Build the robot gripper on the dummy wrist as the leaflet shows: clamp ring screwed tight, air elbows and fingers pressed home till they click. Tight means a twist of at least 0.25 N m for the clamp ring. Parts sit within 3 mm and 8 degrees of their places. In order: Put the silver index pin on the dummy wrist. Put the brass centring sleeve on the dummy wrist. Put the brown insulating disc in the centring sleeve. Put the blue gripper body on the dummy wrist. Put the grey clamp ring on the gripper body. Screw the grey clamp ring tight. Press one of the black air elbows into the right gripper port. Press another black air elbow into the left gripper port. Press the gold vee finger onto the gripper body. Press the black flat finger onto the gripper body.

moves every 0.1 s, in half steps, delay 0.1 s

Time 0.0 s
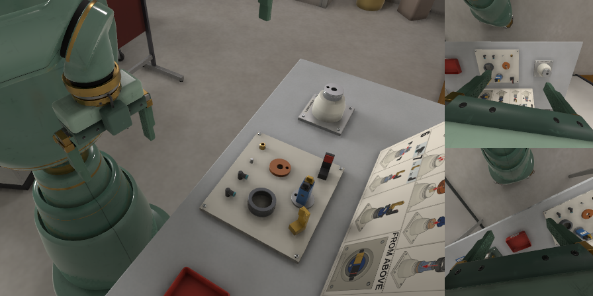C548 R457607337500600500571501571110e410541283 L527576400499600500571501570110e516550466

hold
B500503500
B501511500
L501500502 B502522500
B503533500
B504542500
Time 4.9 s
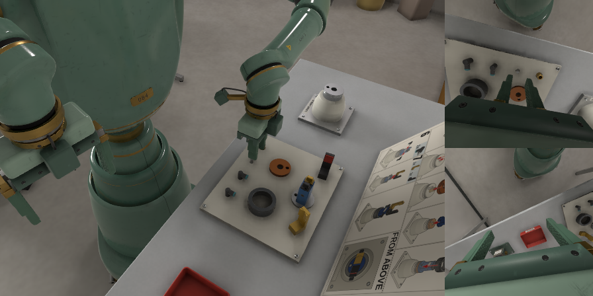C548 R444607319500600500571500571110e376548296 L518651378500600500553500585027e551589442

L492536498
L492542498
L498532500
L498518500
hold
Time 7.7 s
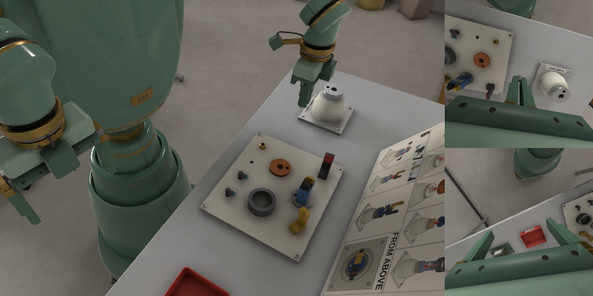C548 R444607319500600500571500571110e376548296 L548633401499600499553501585005e556572474

L584476567
L582484566
L568502556
L551518544
L529526524
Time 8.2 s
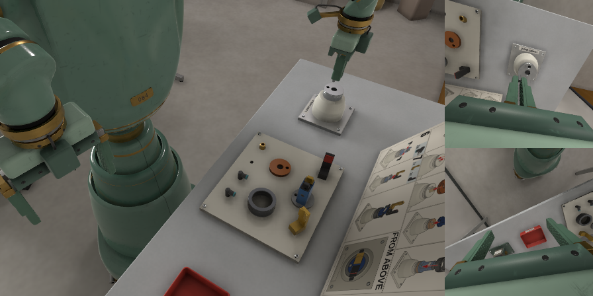C548 R444607319500600500571500571110e376548296 L569628417499600500553501585006e552566488

L512526509
L500518500
hold
hold
hold
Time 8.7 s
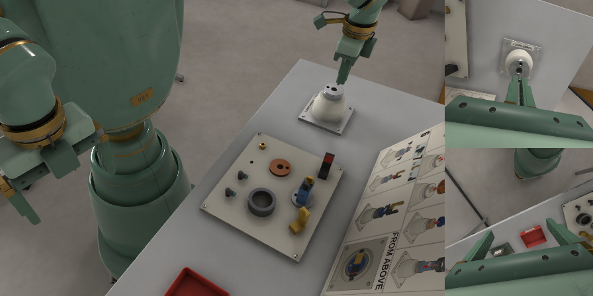C548 R444607319500600500571500571110e376548296 L573633420500600500553500585006e551567489

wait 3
L498500501
L495502505
L490502506
L490502506
L490504506
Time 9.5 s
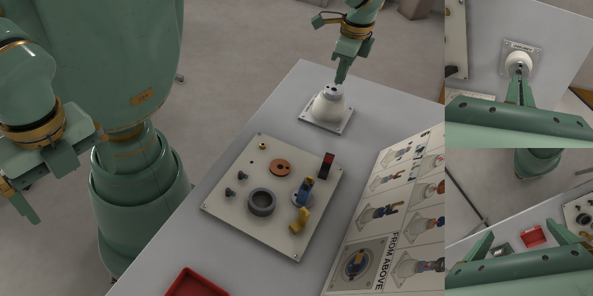C548 R444607319500600500571500571110e376548296 L571634421500600500553500585006e551567490

L490504506
L490504506
L490504506
L490504506
L491506504
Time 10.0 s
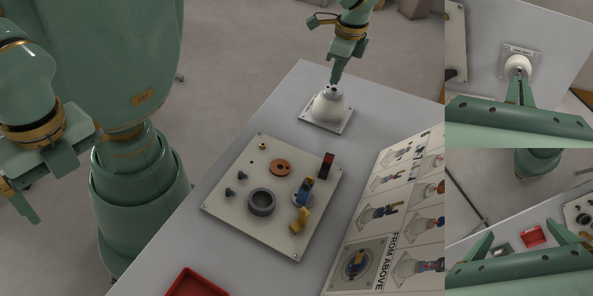C548 R444607319500600500571500571110e376548296 L569635422500600500553500585006e550567491

L493508502
L495510503
L498510501500502498500
L500510500
L500510500
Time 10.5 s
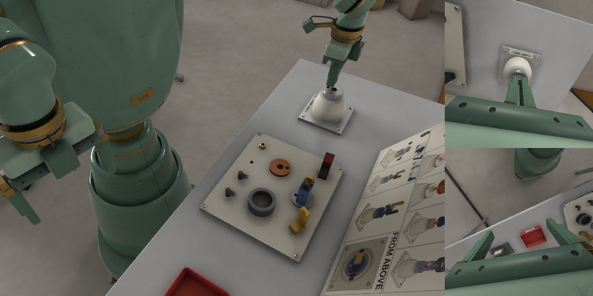C548 R444607319500600500571500571110e376548296 L568638423500600500553500585006e550568492

L500512500
L500512500
L500510500
L500508502
hold
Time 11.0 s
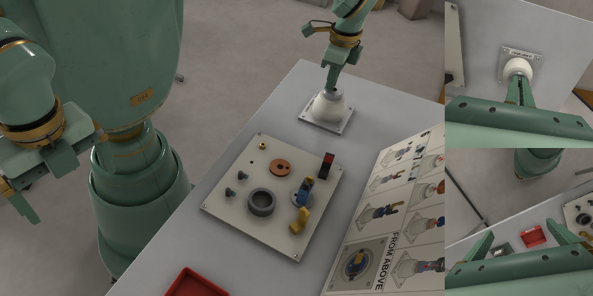C548 R444607319500600500571500571110e376548296 L568640423500600500554499584006e550568491

L500500500
hold
hold
hold
hold
hold
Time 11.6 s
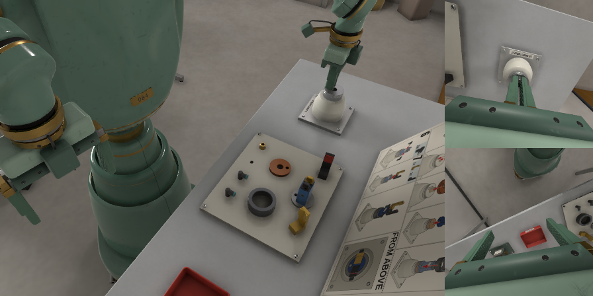C548 R444607319500600500571500571110e376548296 L568640423500600500554499584006e550568491

L501500502500500500514
hold
hold
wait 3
L498482500
L493464496498500500503
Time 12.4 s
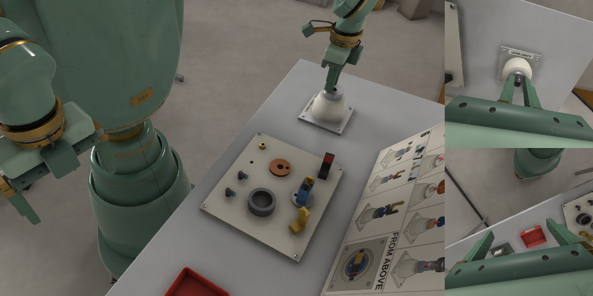C548 R444607319500600500571500571110e376548296 L568640423500600500554499584020e550568492

L478458482
L457466466
L438480451
L424494440500498502504
L417506436
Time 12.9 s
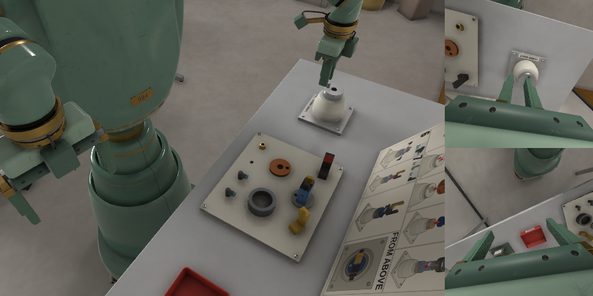C548 R444607319500600500571500571110e376548296 L560632417501600500554500584023e551568489

L415514435500500502503
L415522435
L419528436
L421534439
L424542442498500500504
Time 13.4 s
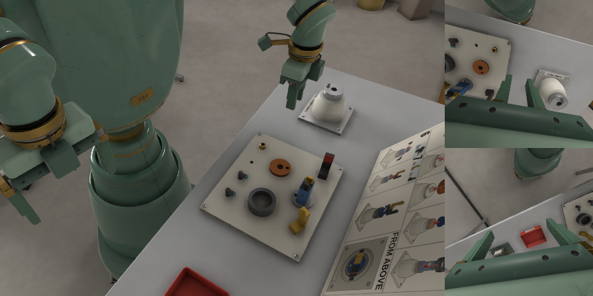C548 R444607319500600500571500571110e376548296 L539636400500600500553500585030e556575471

L436550451
L450554463
L472546481500500502500
L489534493
L498518500
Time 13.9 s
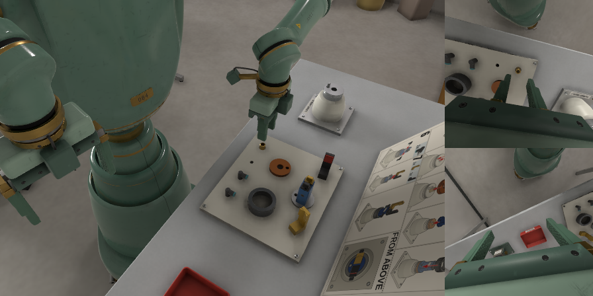C548 R444607319500600500571500571110e376548296 L524649389500600500553500585034e554585455

hold
hold
hold
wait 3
L500512502
L498526501
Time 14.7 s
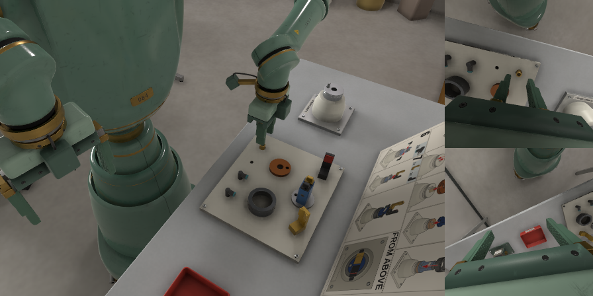C548 R444607319500600500571500571110e376548296 L524651389499600500553500585034e553587455

L498534501500500498500
L500534500
L500528500
L500518502
L500508502
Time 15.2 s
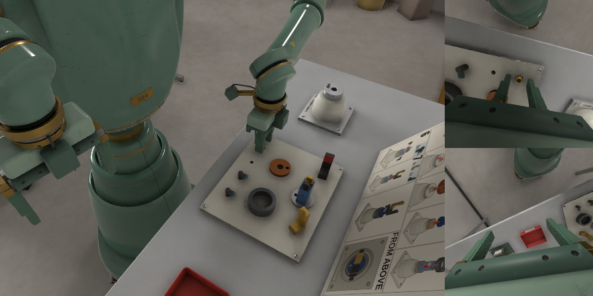C548 R444607319500600500571500571110e376548296 L523659389500600500553500585034e551591455

hold
hold
L500498500500500500466
hold
hold
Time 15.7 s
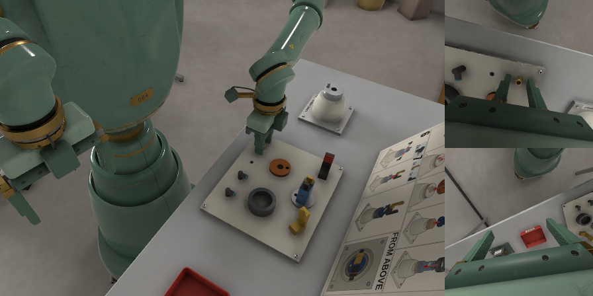C548 R444607319500600500571500571110e376548296 L523660389500600500553500585028e551591455

hold
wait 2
L498488501
L500476502
L505466503
L514458510
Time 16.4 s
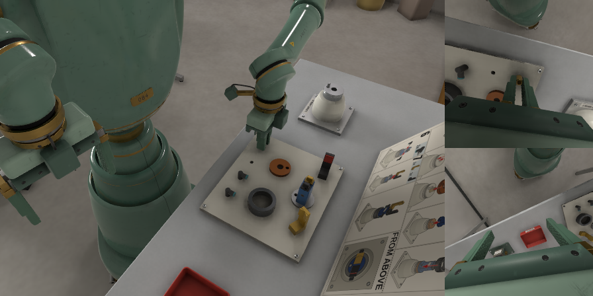C548 R444607319500600500571500571110e376548296 L523657389500600500553500585013e552590455

L532444520
L553434534
L569434544
L576440550
L581446554
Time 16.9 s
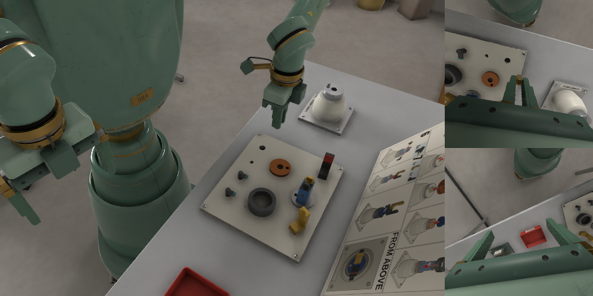C548 R444607319500600500571500571110e376548296 L534643396500600499553500585013e555580465

L583450554
L587454557
L587460557
L589468557
L587476557
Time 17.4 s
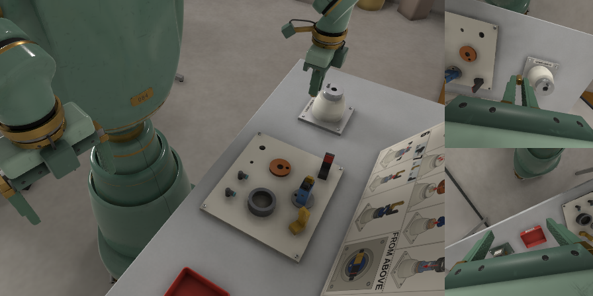C548 R444607319500600500571500571110e376548296 L556631409500600499553501585013e554569482

L575494548
L555514536
L530526520
L511528507
L500518500
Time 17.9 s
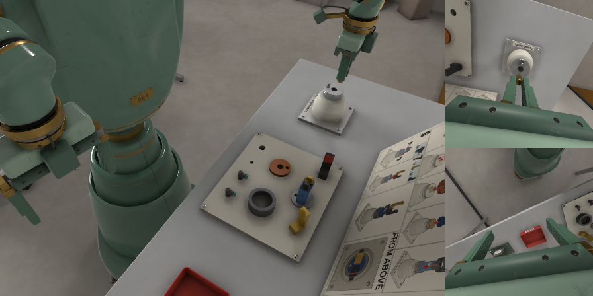C548 R444607319500600500571500571110e376548296 L572631420500600499553501585013e551567489

L500506500
hold
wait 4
L498502501
L495504503
L493506504
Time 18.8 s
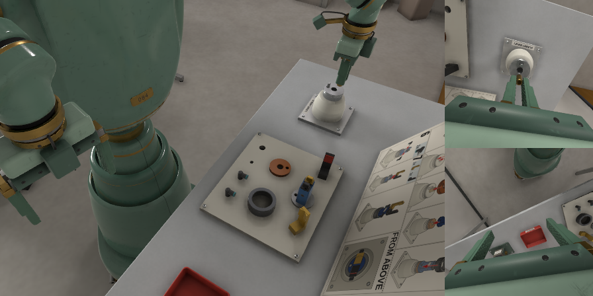C548 R444607319500600500571500571110e376548296 L572633420500600499553500585013e551568489

L491506504
L491506504502500500500
L493506504
L495508503
L498510501
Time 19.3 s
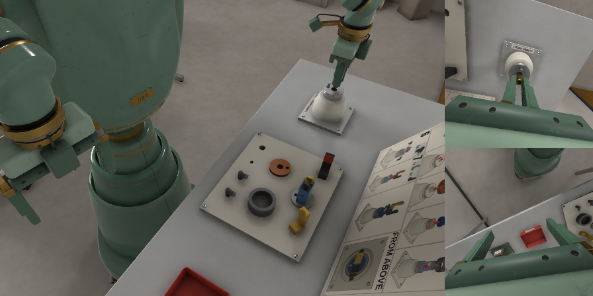C548 R444607319500600500571500571110e376548296 L571635421500600500553500585013e551568490

L498510501
L498510501
L498510500
L500510500
L498512501
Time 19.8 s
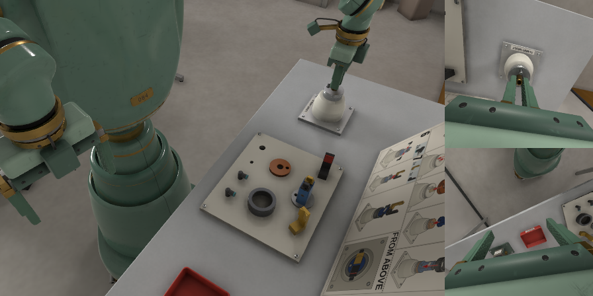C548 R444607319500600500571500571110e376548296 L570638421500600500553500585013e551569490

L498512501
L498508500
hold
hold
hold
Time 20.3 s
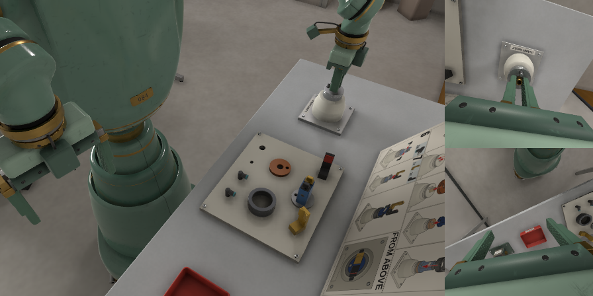C548 R444607319500600500571500571110e376548296 L570640421500600500553500585013e551570489

L498502501500500500514
L498500501500500500513
hold
hold
L500498500
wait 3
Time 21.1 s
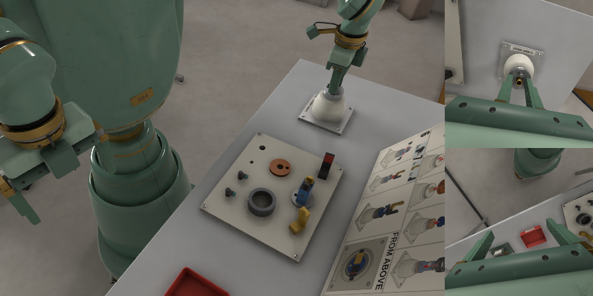C548 R444607319500600500571500571110e376548296 L570640421500600500553500585026e551569490

L498480500
L495462495500500500507
L478458472
L461470449500500500507
L444486426
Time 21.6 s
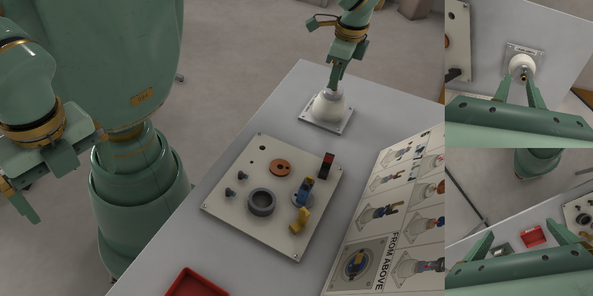C548 R444607319500600500571500571110e376548296 L567633417500600500553500585040e551568489

L435500415500500500507
L430512410
L430520410500500502507
L432526411
L433530413498500500507
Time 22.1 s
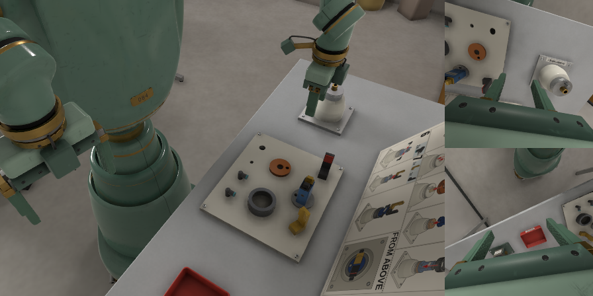C548 R444607319500600500571500571110e376548296 L550635396500600501553499585054e556574470

L433538415498500500500
L436544418498500500506
L443554430
L456558444
L475552469
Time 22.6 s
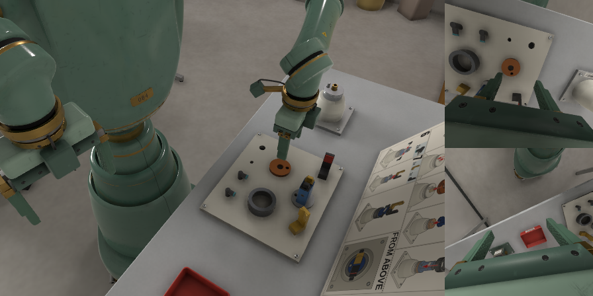C548 R444607319500600500571500571110e376548296 L534647375500600501553499585067e554583446

L488538489
L498520500
hold
hold
hold
hold
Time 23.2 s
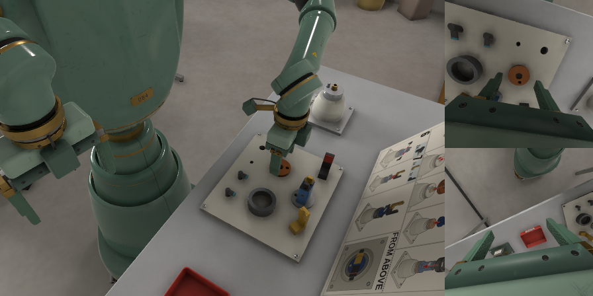C548 R444607319500600500571500571110e376548296 L532654372500600500553500585067e551588442

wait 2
L500516502500500502500
L500530502
L500532502
L500524500
hold
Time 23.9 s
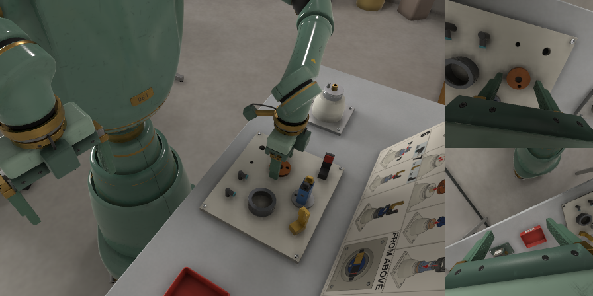C548 R444607319500600500571500571110e376548296 L532658372499600500553500585067e550591442

L498504500
hold
hold
L500498502500500500460
L500498502500500500460
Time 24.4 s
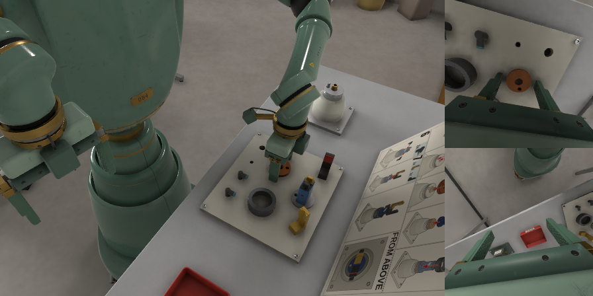C548 R444607319500600500571500571110e376548296 L532660372499600500553500585067e550592442

L500500500500500500460
L500500500500500500490
L500500500500500500490
L500500500500500500490
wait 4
L500484502500508500500
L501468504500518500500
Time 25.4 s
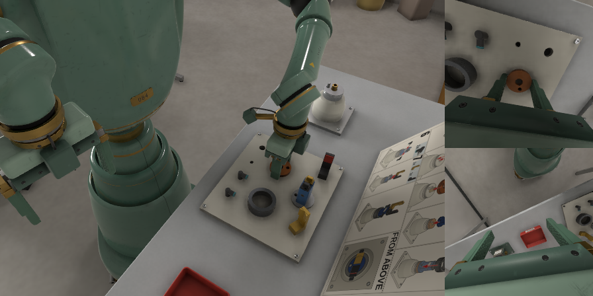C548 R444607319500600500571500571110e376548296 L532660372499600500553500585049e550592442

L507458512500540500500
L513458522500558500500
L517460529500568500500
L522464534500572500500
L523466539502574500500
